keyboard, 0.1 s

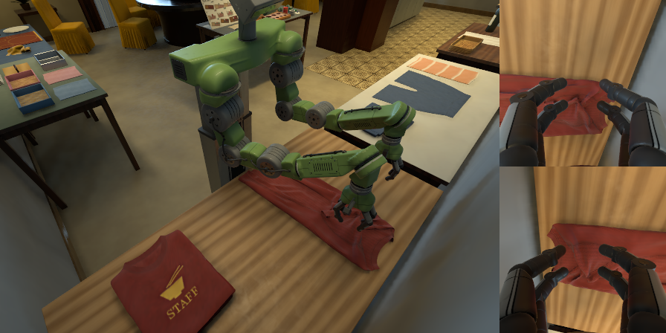R 330 703 437, 10 99 -9, -77 14 63, 45, tips 19 -31 147, 18 31 147, -18 31 147, -18 -30 147. L 509 704 653, 11 99 -9, 77 -14 -63, 44, tips 18 30 147, 18 -30 147, -18 -30 147, -18 30 147. Base. Camera 1694, -1 71 70, 100 2 0

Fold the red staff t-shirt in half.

B 10 8 -1.6
